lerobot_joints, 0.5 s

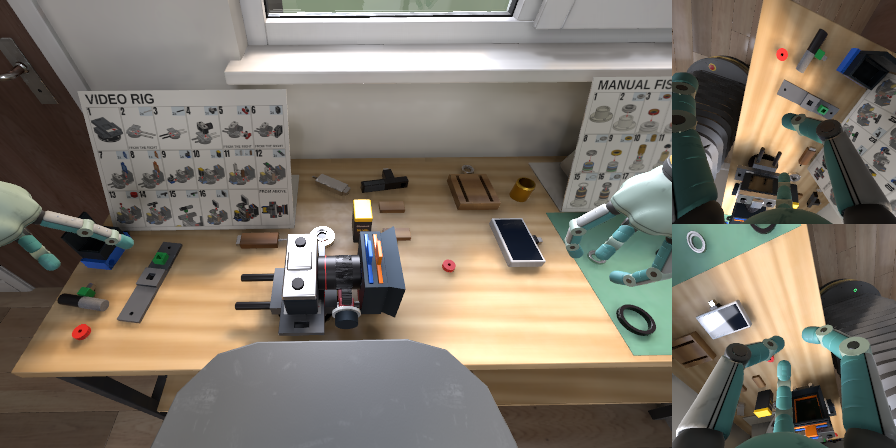R joints 102 79 -90 123 -124 123 53, 356 -397 191, 0 0 -100, -64 77 0, 32, tips 0 -8 147, 28 16 147, -27 16 147. L joints 118 79 -108 124 -120 117 55, 354 399 191, 0 0 -100, 64 77 0, 120, tips 0 6 145, 86 -49 137, -86 -49 138. Torso joints 295. Base. Head -1 49. Camera 104 -3 566, 65 -1 -76, -2 -100 0
{"right_j1.pos": 102.5, "right_j2.pos": 79.1, "right_j3.pos": -89.6, "right_j4.pos": 123.5, "right_j5.pos": -123.5, "right_j6.pos": 122.8, "right_j7.pos": 52.6, "right_grip.pos": 22, "right_thumb_x.pos": 0.0, "right_thumb_y.pos": -8.1, "right_thumb_z.pos": 146.6, "right_index_x.pos": 27.6, "right_index_y.pos": 16.0, "right_index_z.pos": 146.6, "right_middle_x.pos": -27.0, "right_middle_y.pos": 15.9, "right_middle_z.pos": 146.8, "left_j1.pos": 118.2, "left_j2.pos": 79.3, "left_j3.pos": -107.7, "left_j4.pos": 123.6, "left_j5.pos": -119.9, "left_j6.pos": 117.2, "left_j7.pos": 54.6, "left_grip.pos": 84, "left_thumb_x.pos": 0.0, "left_thumb_y.pos": 5.8, "left_thumb_z.pos": 145.3, "left_index_x.pos": 86.2, "left_index_y.pos": -49.5, "left_index_z.pos": 137.3, "left_middle_x.pos": -85.9, "left_middle_y.pos": -49.2, "left_middle_z.pos": 137.7, "t1.pos": 294.8, "forward.pos": 0.0, "left.pos": 0.0, "turn_left.pos": 0.0, "pan.pos": -1.1, "tilt.pos": 49.2}

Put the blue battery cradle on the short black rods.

{"right_j1.pos": 101.7, "right_j2.pos": 78.9, "right_j3.pos": -90.1, "right_j4.pos": 121.4, "right_j5.pos": -123.6, "right_j6.pos": 121.8, "right_j7.pos": 51.2, "right_grip.pos": 23, "right_thumb_x.pos": 0.0, "right_thumb_y.pos": -8.1, "right_thumb_z.pos": 147.2, "right_index_x.pos": 27.3, "right_index_y.pos": 16.2, "right_index_z.pos": 146.4, "right_middle_x.pos": -26.5, "right_middle_y.pos": 16.2, "right_middle_z.pos": 147.0, "left_j1.pos": 117.6, "left_j2.pos": 77.5, "left_j3.pos": -107.6, "left_j4.pos": 122.8, "left_j5.pos": -119.4, "left_j6.pos": 116.6, "left_j7.pos": 55.7, "left_grip.pos": 84, "left_thumb_x.pos": 0.0, "left_thumb_y.pos": 5.6, "left_thumb_z.pos": 145.2, "left_index_x.pos": 86.9, "left_index_y.pos": -49.6, "left_index_z.pos": 137.4, "left_middle_x.pos": -85.8, "left_middle_y.pos": -49.2, "left_middle_z.pos": 137.8, "t1.pos": 294.8, "forward.pos": -48.3, "left.pos": 47.3, "turn_left.pos": 0.1, "pan.pos": -1.0, "tilt.pos": 49.2}
